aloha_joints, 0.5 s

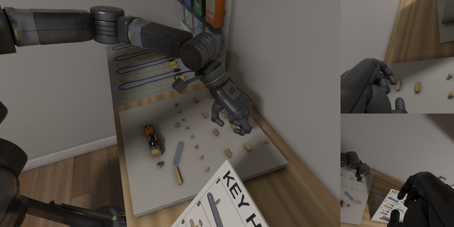R joints 134 7 -67 91 -81 113 -93, 299 46 563, 0 0 -100, 100 0 0, 11, tips 18 29 106, 17 65 108, 6 44 74, -10 40 66, -21 39 60. L joints 69 37 -77 78 76 -51 -3, 582 156 97, -1 0 -100, -75 66 1, 15, tips 17 -26 107, 17 -68 108, 7 -44 74, -10 -40 66, -21 -39 59. Torso joints 377. Base. Camera 472 -204 533, -8 71 -70, 99 -1 -12
[1.208, 0.654, -1.335, 1.356, 1.322, -0.882, -0.053, 0.16, 0.017, -0.026, 0.107, 0.017, -0.068, 0.108, 0.007, -0.044, 0.074, -0.010, -0.040, 0.066, -0.021, -0.039, 0.059, 2.345, 0.127, -1.178, 1.596, -1.422, 1.975, -1.618, 0.11, 0.018, 0.029, 0.106, 0.017, 0.065, 0.108, 0.006, 0.044, 0.074, -0.010, 0.040, 0.066, -0.021, 0.039, 0.060, 0.377, 0.000, 0.000, 0.000]

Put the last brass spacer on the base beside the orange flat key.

[1.208, 0.293, -1.284, 0.930, 0.652, -1.098, 0.996, 0.16, 0.017, -0.025, 0.107, 0.017, -0.068, 0.108, 0.007, -0.044, 0.074, -0.010, -0.040, 0.066, -0.021, -0.039, 0.059, 2.347, 0.125, -1.177, 1.593, -1.422, 1.976, -1.619, 0.12, 0.018, 0.028, 0.106, 0.017, 0.065, 0.108, 0.006, 0.044, 0.075, -0.010, 0.041, 0.066, -0.020, 0.039, 0.060, 0.376, 0.000, 0.000, 0.000]
